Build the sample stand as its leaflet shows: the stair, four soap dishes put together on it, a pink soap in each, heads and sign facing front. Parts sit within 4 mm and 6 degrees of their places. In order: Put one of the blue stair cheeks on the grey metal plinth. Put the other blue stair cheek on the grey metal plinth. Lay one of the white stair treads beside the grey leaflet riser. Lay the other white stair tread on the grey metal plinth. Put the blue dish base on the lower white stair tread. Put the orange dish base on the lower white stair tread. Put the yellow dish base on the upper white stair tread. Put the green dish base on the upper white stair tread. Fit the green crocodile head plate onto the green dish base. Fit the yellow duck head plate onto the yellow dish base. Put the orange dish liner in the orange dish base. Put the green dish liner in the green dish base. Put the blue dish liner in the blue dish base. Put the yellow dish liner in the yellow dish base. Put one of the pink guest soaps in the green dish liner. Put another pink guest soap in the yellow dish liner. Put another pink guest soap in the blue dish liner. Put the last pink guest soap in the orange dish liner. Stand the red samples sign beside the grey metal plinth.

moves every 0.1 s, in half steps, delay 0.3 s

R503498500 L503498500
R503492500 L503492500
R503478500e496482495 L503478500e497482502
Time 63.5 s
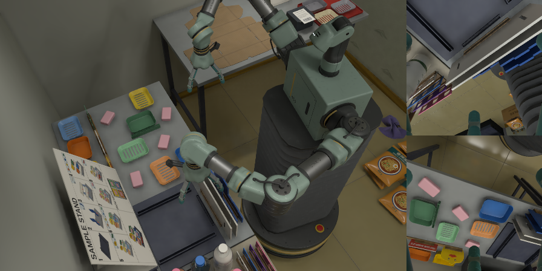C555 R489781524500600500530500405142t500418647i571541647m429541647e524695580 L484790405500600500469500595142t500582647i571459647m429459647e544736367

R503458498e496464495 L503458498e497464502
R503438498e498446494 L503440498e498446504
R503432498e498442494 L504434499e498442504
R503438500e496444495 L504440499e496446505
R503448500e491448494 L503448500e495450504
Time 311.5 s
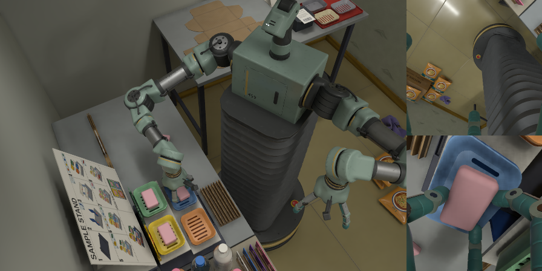C555 R462824417500600500411500455054t500460647i526515645m471518646e430763480 L579758369501600500401501484142t500582647i571459647m429459647e645721375

R498518504
hold
R500500503500500500500
hold
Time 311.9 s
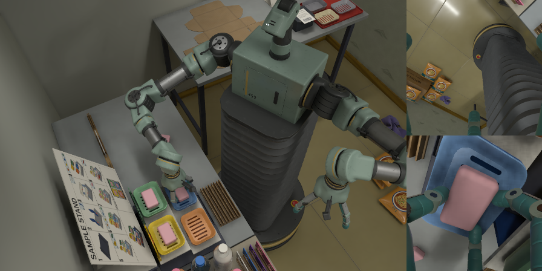C555 R461828418502600501408502461054t500460647i526515645m471518646e431765481 L579758369501600500401501484142t500582647i571459647m429459647e645721375

hold
R500498503t500508499i501497500m503494499
Rt500501500i499500500m501500500
Rt500499500i501501500m499501500
Rt500498500i503501500m497501500
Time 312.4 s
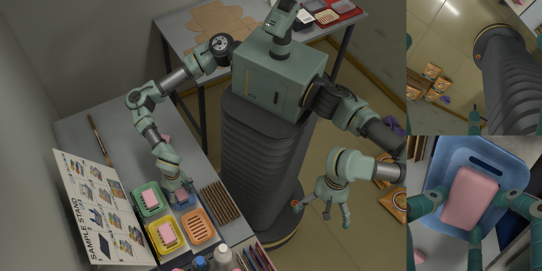C555 R461829418502600501408502461054t500460647i526515645m471518646e431766481 L579758369501600500401501484142t500582647i571459647m429459647e645721375

Rt500497500i505502500m496501500
Rt500496499i508504500m493502500
Rt500497499i507504501
Rt500501499i506503501m496501500
R500490503
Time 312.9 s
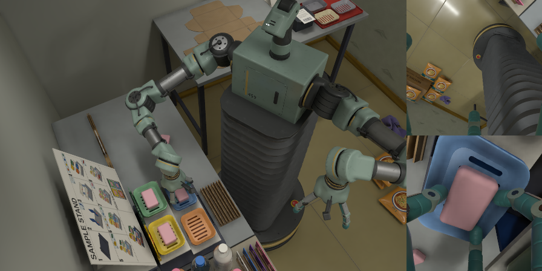C555 R461829418502600501408502461061t500457647i530517645m468520646e431766481 L579758369501600500401501484142t500582647i571459647m429459647e645721375

R497476502
R497464502t500501500
R496458501
R497464502
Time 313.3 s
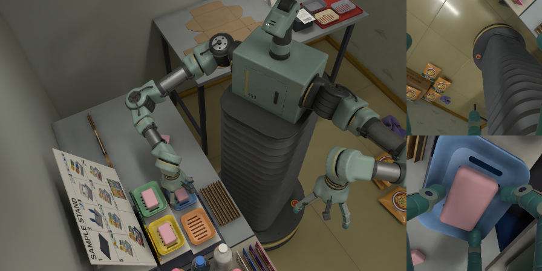C555 R461829418502600501408502461069t500456646i536521646m464522646e431765481 L579758369501600500401501484142t500582647i571459647m429459647e645721375

R498476501
hold
R500494503
hold
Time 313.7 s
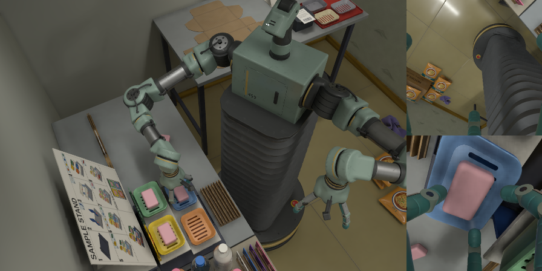C555 R460823418502600501408502461069t500457646i536521646m464522646e429761481 L579758369501600500401501484142t500582647i571459647m429459647e645721375

hold
R494492522500504500500t500496500i505503500m495502500
R488490544500508500500
R478492580498516501500
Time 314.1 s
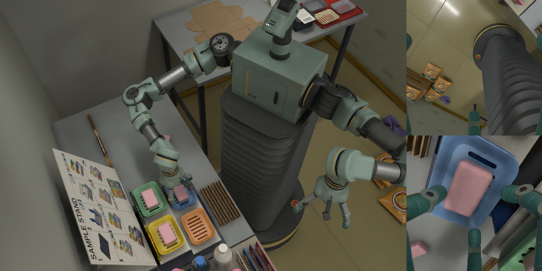C555 R460822418502600501408502461069t500457646i536521646m464522646e429760481 L579758369501600500401501484142t500582647i571459647m429459647e645721375

R470496606498520501500e468498597
R465504627500524500500
R463510633500526500500
R464516638500526500500
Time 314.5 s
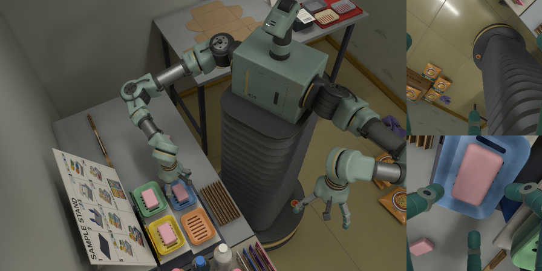C555 R458821425501600501406502466078t500453646i541524646m459523646e427759486 L579758369501600500401501484142t500582647i571459647m429459647e645721375

R464518638501528502500
R464522638501528502500
R463524636501528502500
R463528636500526500500
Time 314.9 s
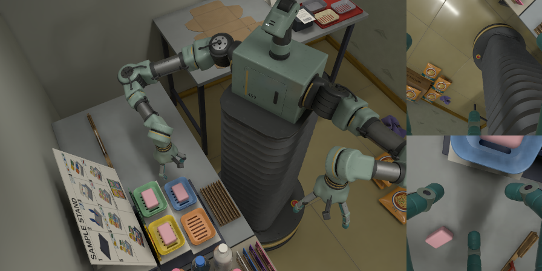C555 R451824449501600500402501482078t500453646i541524646m459523646e421759512 L579758369501600500401501484142t500582647i571459647m429459647e645722375

R464530635500526500500
R465534632500526500500
R467538625501526502500
R471542610501522502500
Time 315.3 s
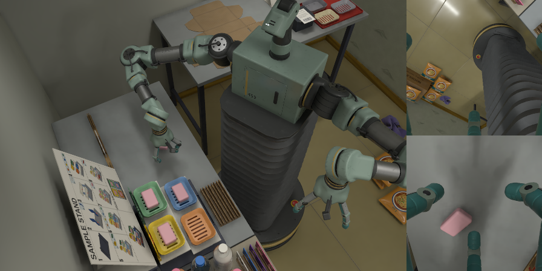C555 R445828470501600500400501497078t500453646i541524646m459523646e423756536 L579758369501600500401501484142t500582647i571459647m429459647e645722375

R476544591501520502500
R483542563500516500500
R489538541500512500500
R494526522
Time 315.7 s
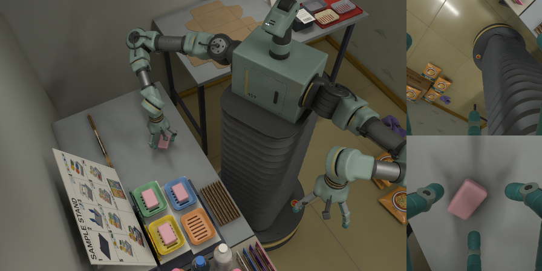C555 R440835489500600500401500510078t500453646i541524646m459523646e427751553 L579758369501600500401501484142t500582647i571459647m429459647e645722375

R498512511
R501502504
hold
hold
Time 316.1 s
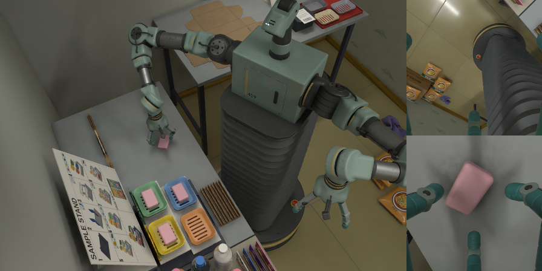C555 R438840494501600500401501515078t500453646i541524646m459523646e428750556 L579758369501600500401501484142t500582647i571459647m429459647e645722375

hold
hold
R503498500
hold
hold
R503498500
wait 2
R500510500498500501500
R502524499
R503534500
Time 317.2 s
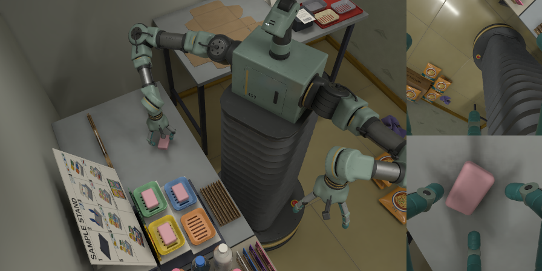C555 R439841494500600500401500516078t500453646i541524646m459523646e429750556 L579758369501600500401501484142t500582647i571459647m429459647e645722375

R503538500
R501534502
R501530502
R501520502
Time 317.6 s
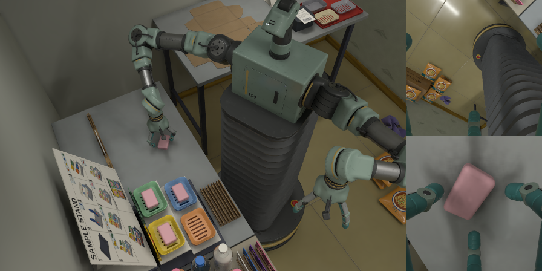C555 R439844494500600500401500516078t500453646i541524646m459523646e428752555 L579758369501600500401501484142t500582647i571459647m429459647e645722375

hold
hold
hold
hold
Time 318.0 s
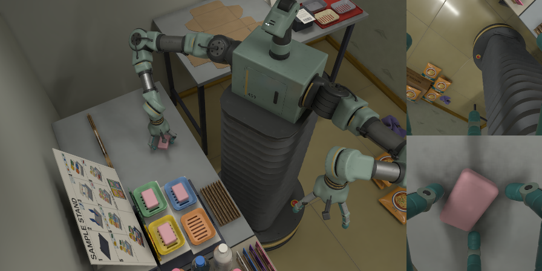C555 R439849494500600500401500516078t500453646i541524646m459523646e428755554 L579758369501600500401501484142t500582647i571459647m429459647e645722375

Rt500505500i496497500m504498500
hold
Rt500505500i496498500m504498500
Rt500504500i496498500m504498500
Rt500504500i496498500m504498500
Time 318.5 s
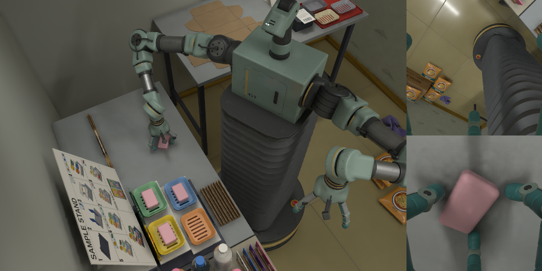C555 R439850494500600500401500516072t500457646i539522646m461522646e428755554 L579758369501600500401501484142t500582647i571459647m429459647e645722375

Rt500504500i496498500m504498500
Rt500504500i496498500m504498500
Rt500499500i496498500m499500500
Rt500503499i495497499m504497499
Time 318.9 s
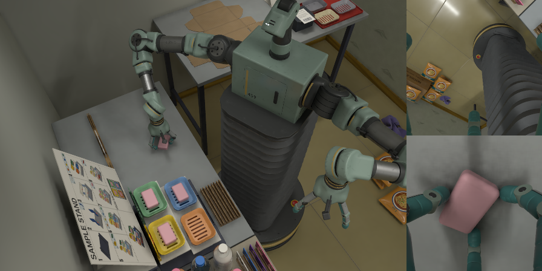C555 R439850494500600500401500515063t500461646i534520647m465520646e428755554 L579758369501600500401501484142t500582647i571459647m429459647e645722375

Rt500508498i491494497m510494497
Rt500513497i487492496m514492496
Ri489491496m510493497
R503486500t500514497i490490497m506494499
R503466498i492488497
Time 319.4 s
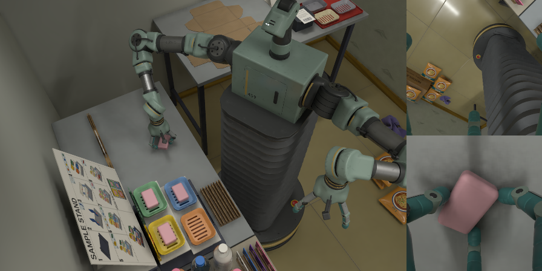C555 R439850494500600500401500516058t500461646i531519646m470518645e428755554 L579758369501600500401501484142t500582647i571459647m429459647e645722375

R506446488500496500500t500513497m503494499
R509434476500492500500
R518430451500488500500i493487497m503493499
R529426425500486500500
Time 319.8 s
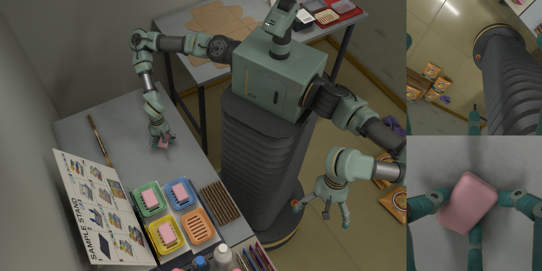C555 R439847493500600500401500515054t500462646i529520646m473517645e428753554 L579758369501600500401501484142t500582647i571459647m429459647e645722375

R540428394500482500500
R549428370500478500500i493486497
R555432351500476500500
R560438341501474502500m501493499
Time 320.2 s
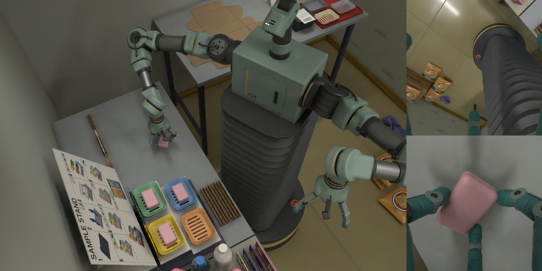C555 R442836485500600499400500509054t500461647i529519646m473517645e426754548 L579758369501600500401501484142t500582647i571459647m429459647e645722375

R562444337501474502500
R564450336500474500500
R564456336500474500500
R564462336500474500500
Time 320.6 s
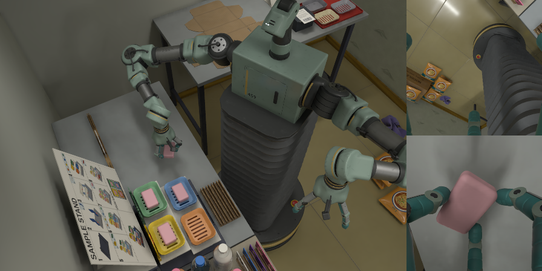C555 R451826461500600500400500496054t500461647i530518646m473517645e421759521 L579758369501600500401501484142t500582647i571459647m429459647e645722375

R563466334498474501500
R563470332498474501500i494487497m500493499
R564478333497474500500e574500336
R563484334497474500500e587508346
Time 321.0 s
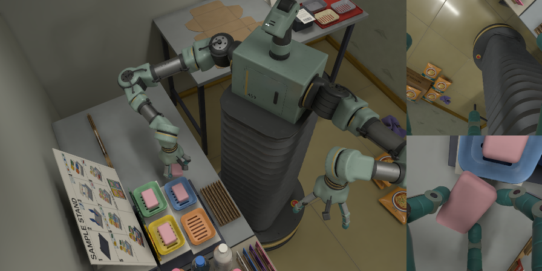C555 R461820434500600500402500481054t500461647i530518646m473516646e425758490 L579758369501600500401501484142t500582647i571459647m429459647e645722375

R560494347497476500500
R554502359497478500500
R545514383498482501500m499492499
R536524408498486501500
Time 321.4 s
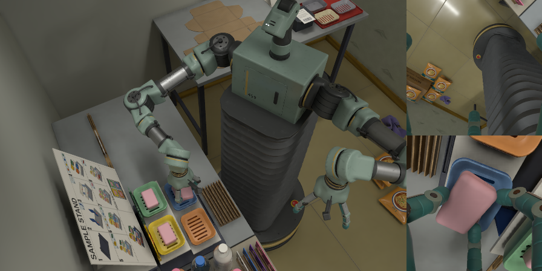C555 R471816406500600500406500467054t500461647i530518646m473516646e437758465 L579758369501600500401501484142t500582647i571459647m429459647e645721375

R523532435497488500500
R515536456497490500500
R507530477
R504518489
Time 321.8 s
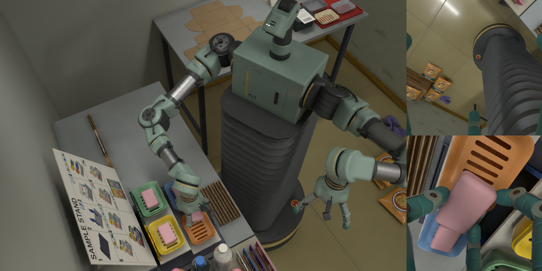C555 R478818389500600500409500458055t500460647i529518646m472515646e448759453 L579758369501600500401501484142t500582647i571459647m429459647e645721375

hold
hold
hold
hold
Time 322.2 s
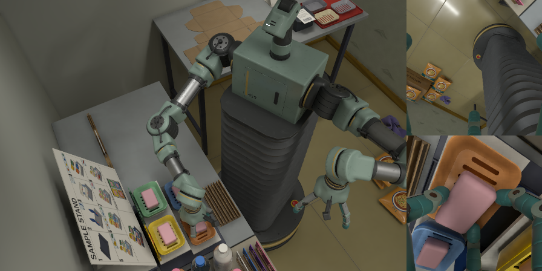C555 R480824382500600500411500455055t500460647i529518646m472515646e454763449 L579758369501600500401501484142t500582647i571459647m429459647e645721375

hold
hold
R498496507
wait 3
R500496503
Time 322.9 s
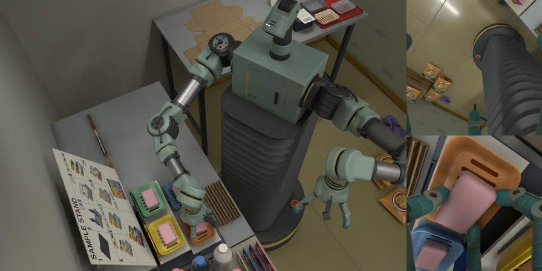C555 R480824382500600499411500455055t500460647i529518646m472515646e454763449 L579758369501600500401501484142t500582647i571459647m429459647e645721375

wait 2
R500506500502492499500
R499518496503486498500
R501526494505486496500
R500526497503490498500
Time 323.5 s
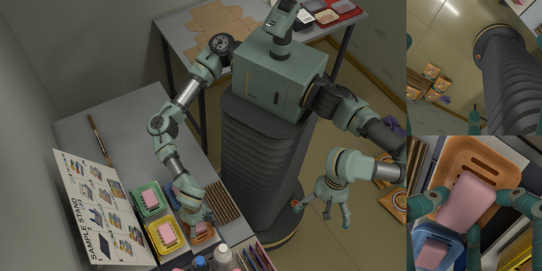C555 R480824382500600499411500454055t500460647i529518646m472515646e454763449 L579758369501600500401501484142t500582647i571459647m429459647e645721375

R500518500
hold
hold
hold
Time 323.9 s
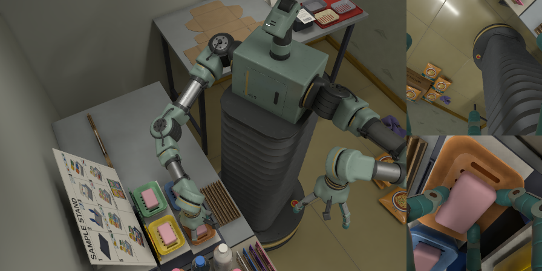C555 R480828381501600502414502448055t500460647i529518646m472515646e457765448 L579758369501600500401501484142t500582647i571459647m429459647e645721375

Rt500511498i494493498m500496500
Rt500504499i498497499m500499500
Rt500499500i501500500m499500500
Rt500498500i503500500m498501500
Rt500497500i504501500m497501500
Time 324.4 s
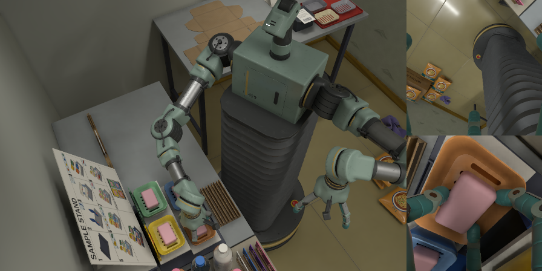C555 R480829381501600502415502448055t500460647i529518646m472515646e457766448 L579758369501600500401501484142t500582647i571459647m429459647e645721375

Rt500496500i504501500m496502500
Ri506503500m493504500
Rt500500499i505502500
R500494503t500502499m495503500
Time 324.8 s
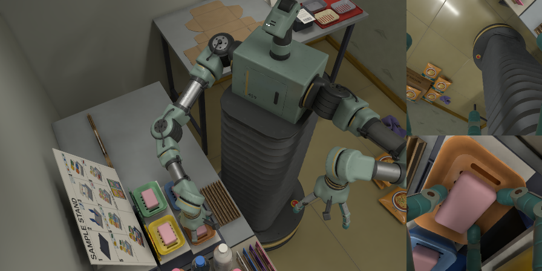C555 R480829381501600502415502448062t500456647i532520646m469517646e457766448 L579758369501600500401501484142t500582647i571459647m429459647e645721375

R500482503t500502500m498502501
R498470501
R497460502
R496458501
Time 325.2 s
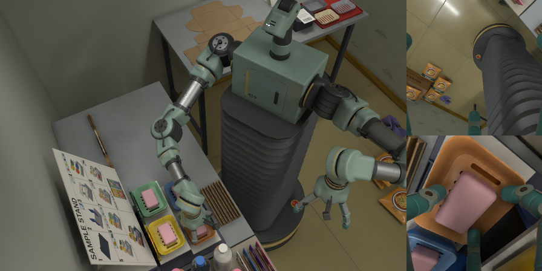C555 R480829381501600502415502448069t500456646i537521646m464520646e457766448 L579758369501600500401501484142t500582647i571459647m429459647e645721375

R497468502
hold
hold
hold
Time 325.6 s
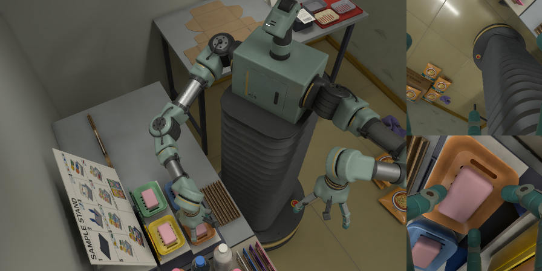C555 R479823381501600502415502448070t500457647i537522646m463521647e456762447 L579758369501600500401501484142t500582647i571459647m429459647e645721375

hold
R495480516t500509500i493496500m508496500
R487466530t500512500i490494500m511494500
R476454548t500512500i490494500m511494500
R467454565t500513500i490494500m511493500e444482545
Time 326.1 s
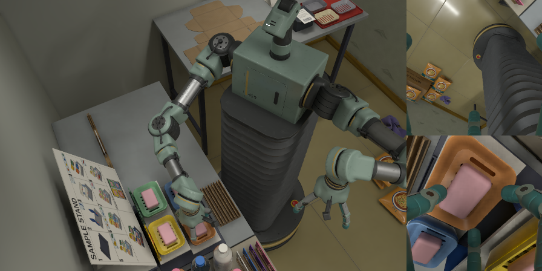C555 R479822381501600502415502448067t500458647i536521646m464520647e455761447 L579758369501600500401501484142t500582647i571459647m429459647e645721375

R452458589t500512500i490494500m511493500e428484567
R439462612500502500500t500511500i490494501m510494500e415484590
R422466629t500506500i496497500m506497500e408482610
R411472640t500503500i495497500e410484626
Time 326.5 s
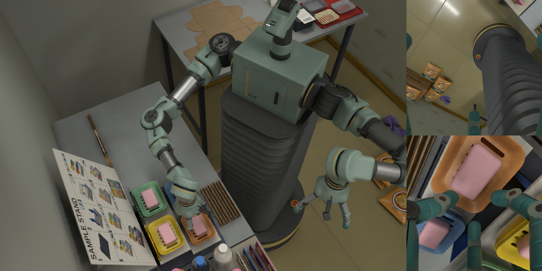C555 R475816388501600501415502448039t500473647i525515646m476514647e449758452 L579758369501600500401501484142t500582647i571459647m429459647e645721375

R403478644502502499500t500504499i495497498m505497498e416488641
R398484643500502500500t500501500i497499500m501500500e427488648
R394490641i499500500e441494650
R391494638500504500500e453498653
